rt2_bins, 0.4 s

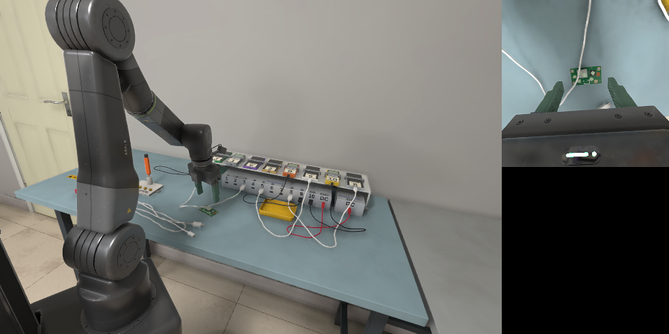R 390 160 69, 15 4 -99, 27 -96 0, 73. Base. Camera 44 -508 505, 57 72 -40, 80 -60 5

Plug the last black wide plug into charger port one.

0 128 128 124 128 129 128 65 128 128 128
